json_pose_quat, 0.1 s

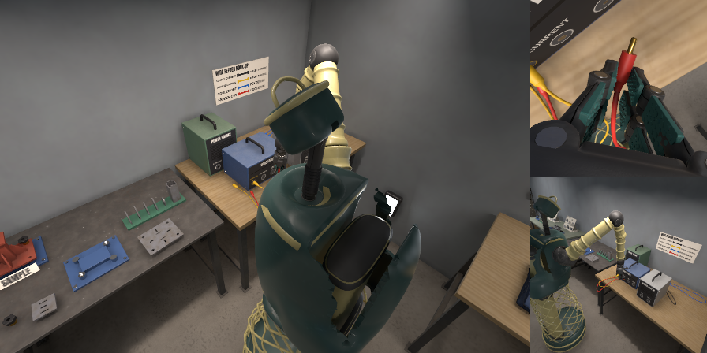R 542 -482 137, 12 -7 -99, -83 -56 -6, 15. Base. Camera -215 487 1124, 51 -57 -64, -74 -68 1
{"arm": {"position": [0.542, -0.482, 0.137], "rotation": [0.003, 0.880, -0.470, 0.070], "gripper": 0.015}, "base": [0.000, 0.000, 0.000]}

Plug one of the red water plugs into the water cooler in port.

{"arm": {"position": [0.536, -0.500, 0.133], "rotation": [0.009, 0.895, -0.440, 0.074], "gripper": 0.000}}
